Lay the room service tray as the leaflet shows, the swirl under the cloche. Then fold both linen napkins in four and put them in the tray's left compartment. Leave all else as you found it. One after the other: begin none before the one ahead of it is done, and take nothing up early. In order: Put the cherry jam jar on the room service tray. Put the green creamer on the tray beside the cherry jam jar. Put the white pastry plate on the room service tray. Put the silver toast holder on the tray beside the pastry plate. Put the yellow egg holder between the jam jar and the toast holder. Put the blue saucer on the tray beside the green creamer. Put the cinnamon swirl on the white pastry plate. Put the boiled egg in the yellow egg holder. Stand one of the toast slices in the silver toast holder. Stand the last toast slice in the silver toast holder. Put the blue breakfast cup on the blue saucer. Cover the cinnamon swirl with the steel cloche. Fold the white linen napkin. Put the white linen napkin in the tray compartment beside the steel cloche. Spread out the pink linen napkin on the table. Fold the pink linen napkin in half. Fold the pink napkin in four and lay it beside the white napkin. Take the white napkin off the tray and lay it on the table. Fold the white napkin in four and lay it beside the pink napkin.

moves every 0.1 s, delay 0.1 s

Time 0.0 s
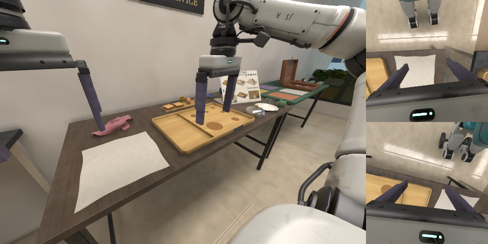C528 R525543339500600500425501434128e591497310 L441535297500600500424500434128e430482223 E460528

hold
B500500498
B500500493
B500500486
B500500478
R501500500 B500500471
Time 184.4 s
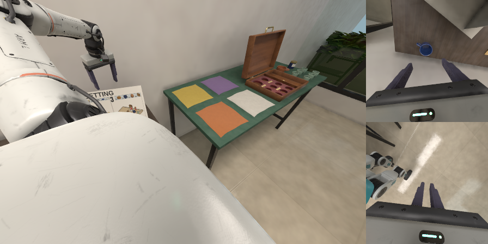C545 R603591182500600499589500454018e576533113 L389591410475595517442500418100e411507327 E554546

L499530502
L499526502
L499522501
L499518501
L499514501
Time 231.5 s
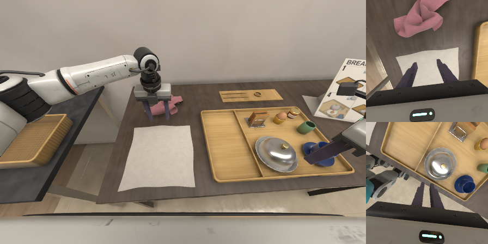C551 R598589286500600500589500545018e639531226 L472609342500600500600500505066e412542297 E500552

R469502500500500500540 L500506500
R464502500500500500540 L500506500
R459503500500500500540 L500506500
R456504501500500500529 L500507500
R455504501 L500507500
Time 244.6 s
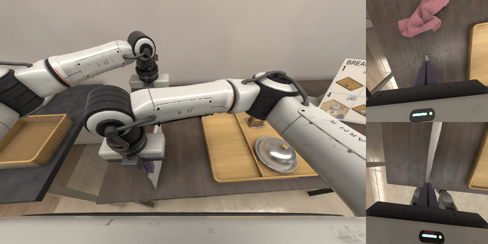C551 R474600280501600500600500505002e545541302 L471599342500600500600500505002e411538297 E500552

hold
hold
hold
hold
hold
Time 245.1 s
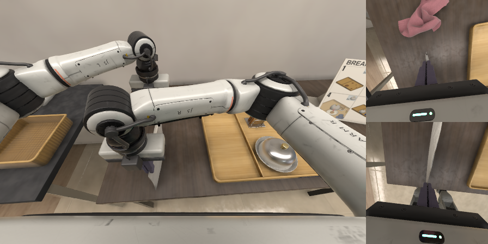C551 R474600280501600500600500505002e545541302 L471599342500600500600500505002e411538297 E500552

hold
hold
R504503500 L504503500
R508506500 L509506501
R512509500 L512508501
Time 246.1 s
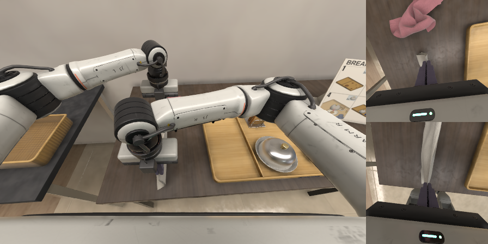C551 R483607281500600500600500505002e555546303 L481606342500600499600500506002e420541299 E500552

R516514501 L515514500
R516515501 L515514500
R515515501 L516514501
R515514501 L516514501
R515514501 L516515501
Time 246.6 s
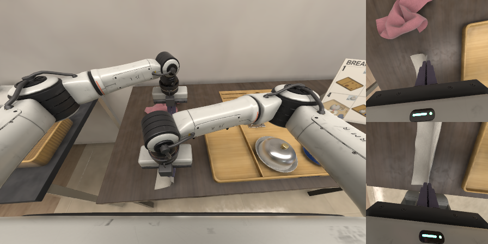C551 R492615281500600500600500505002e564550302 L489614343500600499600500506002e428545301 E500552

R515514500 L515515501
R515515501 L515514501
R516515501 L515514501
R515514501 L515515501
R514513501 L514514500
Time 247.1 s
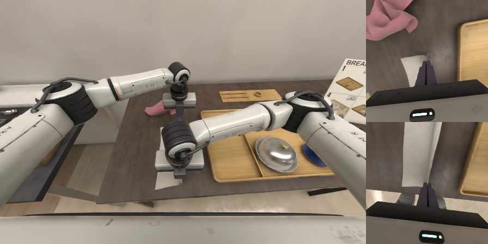C551 R500623282500600499600500505002e573553300 L498622343500600499600500506002e437549301 E500552

R513513501 L513513500
R512512500 L512512501
R510510501 L511510501
R509508500 L509508501
R507507500 L507506500
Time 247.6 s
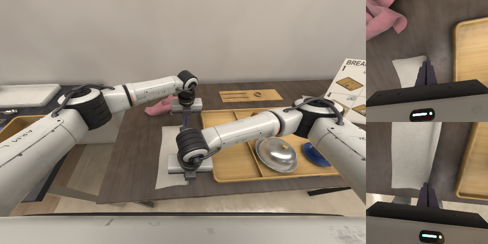C551 R507630282501600499600500505002e580556298 L505629344500600499600500506002e445552300 E500552

R505505500 L505505500
R503503500 L503503500
L501501500
hold
hold
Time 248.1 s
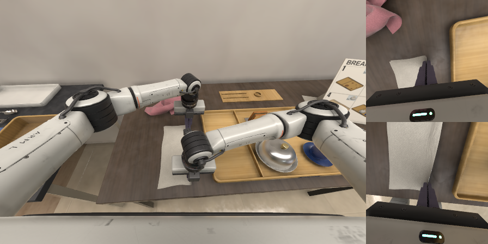C551 R509631282500600499600500505002e581556298 L506631344500600500600500506002e446552300 E500552

R500500501501500500540 L500500500500500500540
R500500500501500500540 L500500500500500500540
R500500500500500500540 L500500500500500500540
R500500500500500500540 L500500500500500500540
R500500500500500500540 L500500500500500500540
R500500500500500500524 L500500500500500500537
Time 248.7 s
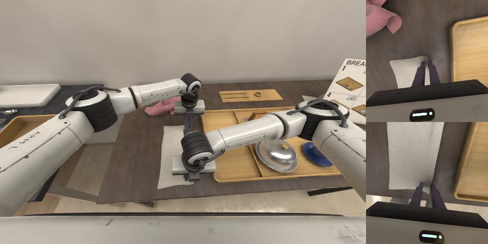C551 R509631282500600500600500505047e581556298 L506631344500600500600500506034e446552300 E500552

hold
hold
hold
hold
hold
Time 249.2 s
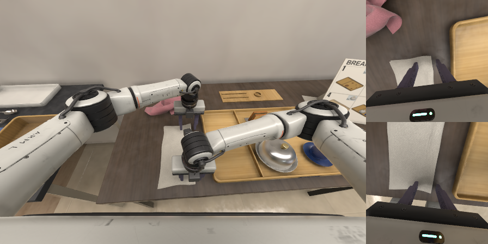C551 R509631282500600500600500505060e581556298 L506631344500600500600500506060e446552300 E500552

hold
R502500500 L501500500
R503499500 L503499500
R504497500 L505497500
R505494500 L505494500
R506491500 L505491500
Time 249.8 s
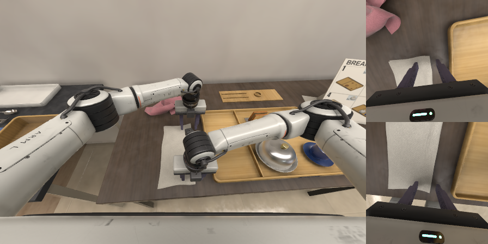C551 R511629282500600500600500505060e583556297 L508629344500600500600500506060e448552300 E500552

R505487501 L504487501
R503482501 L503482501
R501478500 L501477500
R500482499 L500481500
R500491499 L500491500
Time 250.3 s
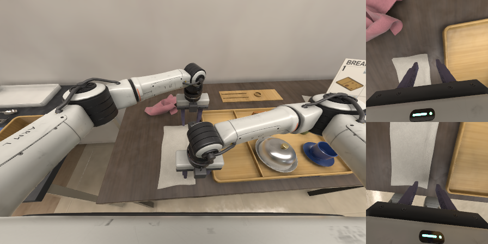C551 R512621282500600500600500505060e585551298 L509620344500600500600500506060e448547301 E500552

R500498500
hold
hold
R500500502499503500506 L497500497500496500506
R499500504499508501500 L493500495499492499500
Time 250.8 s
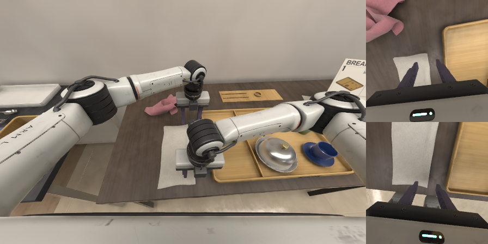C551 R512620283500600500600500503060e585551298 L509619344500600500600500508060e447547301 E500552

R499499505499511501500 L490500494499489499500
R499499506499513501500 L489500493499487499500
R499500508499515502500 L488500491499486498500
R499500508499516502500 L486500490499485498500
R499499508499516502500e505499498 L486500491499484498500
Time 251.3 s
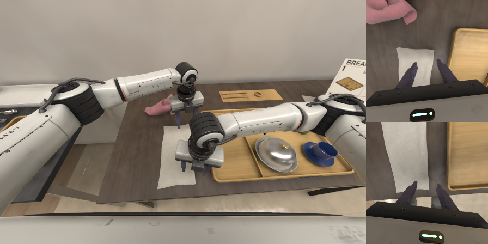C551 R511620286497600498597502478066e587552297 L502619339504600499594497533066e436548301 E500552

R499499508499516502500 L486500491498484498500
R499499508499516502500 L486500490498485499500
R499499508499516502500 L486499490498485499500
R499499508499516502500 L486499490498484498500
R499500508499516501500 L486500491499484498500
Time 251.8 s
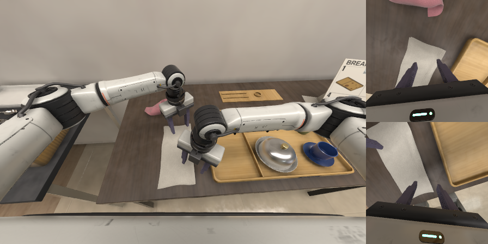C551 R510619291492600497584505446066e590553296 L494619333508600498578495562066e424550299 E500552

R499499508499516501500 L487500491499485499500
R499499508499516502500 L487499490498485499500
R499499508499516502500 L486499490498484498500
R498499509499516502500 L486500491499484498500
R498499509499516502500 L486500491499484498500
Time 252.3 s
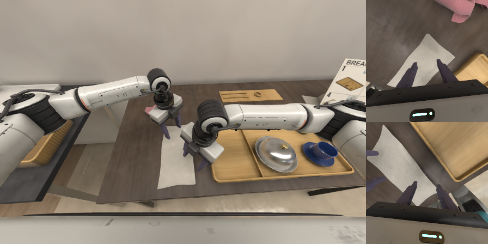C551 R510619295489599498566506425066e592554294 L487619329511599499558494581066e413552295 E500552

R499500509499516502500 L487500491498485498500
R499501510498516502500 L488500490498485499500
R498502512498516502500 L490501489498484499500
R497504514498516501500 L494504487498484499500
R496505516498515501500 L498506484498485499500
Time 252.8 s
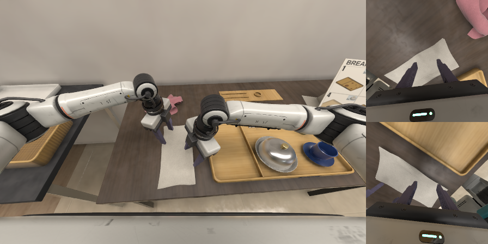C551 R509620302485599499539505408066e593556293 L482619323515599501531495595066e404554290 E500552

R496506517498515501500e497501501 L501506483497485499500
R497506517498516501500 L502507483497485498500
R497506516498515501500 L502507483498486498500
R496507514498513501500 L502507485498488499500
R496510512499510501500 L502510488498490500500
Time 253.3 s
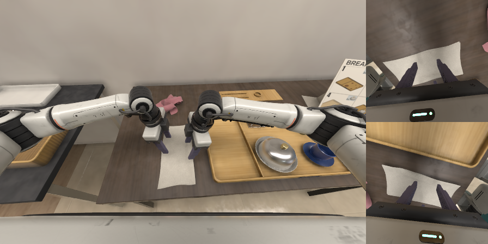C551 R507623310483599499512501401066e591558294 L483623314517598501504498600066e401558287 E500552

R498514510499508501500 L501513490498492499500
R499516506500505500500 L501515494499495499500
R500515502500502500500 L500515498
R500510500 L500509499
L500503500
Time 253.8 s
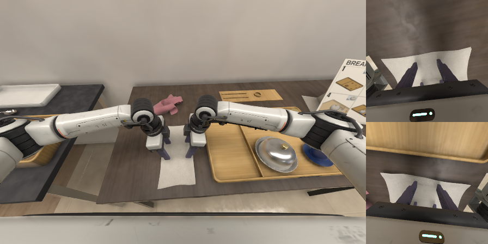C551 R506631313483598499504499400066e589562293 L483630311518598501496500600066e400562285 E500552

hold
L500500500
R500500500 L500500500
R500503500 L501503500
R500505500 L501505500
R499505500 L500504500
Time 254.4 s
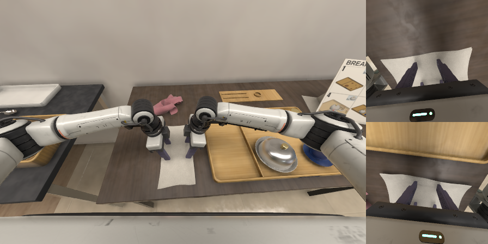C551 R506631313483598499504500400066e589562292 L483631311518598501496500600066e400562284 E500552

R499504500 L499503500
L499503500
R500502500
R500502500 L500501500
R500502500 L501502500
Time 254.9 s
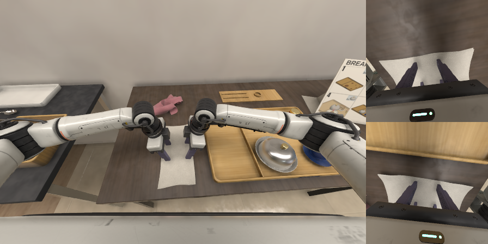C551 R506633313482598499504500400066e589563292 L483632311518598501496500600066e400563284 E500552

R500502500
R500503500 L500502500
hold
R500504500
hold
L500503500
R500503500
hold
L500502500
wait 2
R500504500500500500490 L500502500500500500490
R500504500500500500490 L500503500500500500490
R500503500500500500490 L500503500500500500490
L500502500
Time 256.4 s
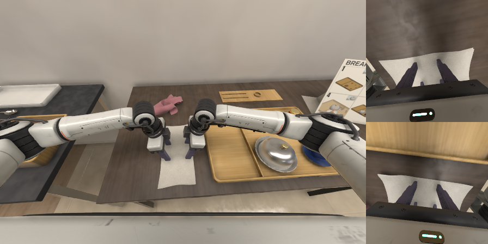C551 R506633313483598499504500400066e589563293 L483632311518598501496500600063e401563285 E500552

L500502500500500500490
R500504500500500500490 L500503500500500500490
R500504500500500500490 L500503500500500500490
R500504500500500500490 L500502500499500500490
L500502500499500500490
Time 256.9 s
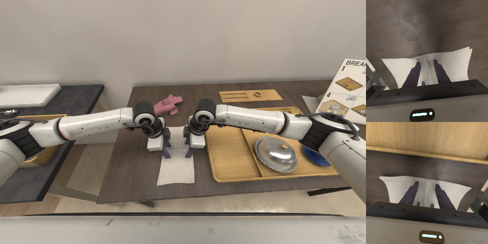C551 R506633313483598499504500400055e589563293 L483632311518598500496500600037e401563285 E500552

R500503500500500500490 L500503500500500500490
R501503500500500500490 L500503500500500500490
R500504500500500500490 L499502499500500500490
R500504500500500500490 L499503499500500500490
R500504500500500500490 L500503500500500500491
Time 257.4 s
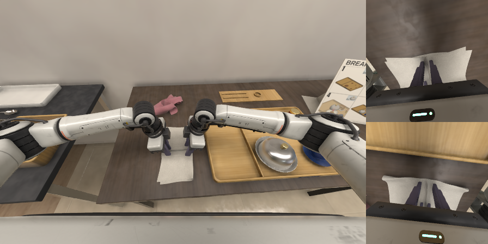C551 R505633313483598500504500400030e589563293 L483632311518598501496500600015e401563284 E500552

R501504500500500500490 L500503500499500500492
R501504500500500500490
R501504500499500500490 L499503500500500500495
R501504500499500500490
R501504500500500500494
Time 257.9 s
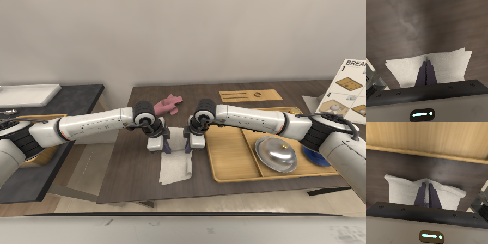C551 R505633314482598499505500400009e589563292 L483632311518598501496500600002e401563284 E500552

R501504499500500500495
hold
hold
R501505499
hold
hold
L500504500
R501504499
L499503500
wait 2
R501505499
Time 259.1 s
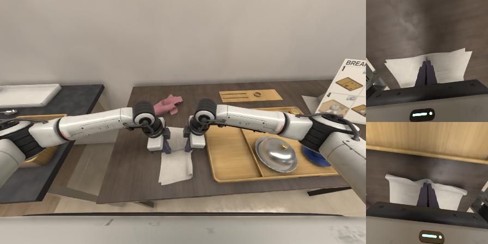C551 R505633314482598500505501400002e589563292 L483632311518598501496500600002e401563285 E500552

hold
hold
R501504499 L500504500
hold
hold
R501505499 L499503499
hold
hold
R501504499
L500504500
hold
hold
R501505499 L499503500
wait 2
R501504499
hold
L500504500
hold
R501505499
L499503499
hold
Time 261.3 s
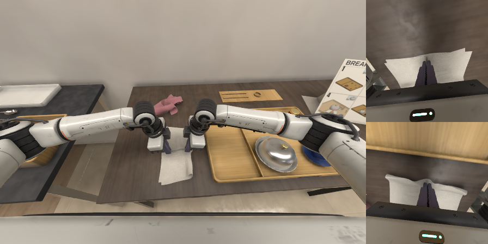C551 R505633314482598500505501400002e589563292 L483632311518598501496500600002e401563285 E500552

hold
R501504499
L500504500
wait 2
R501504499499500499540 L499503500500500500540
R501504499499500499540 L499503500500500500540
R501504499500501500540 L499503500499500500540
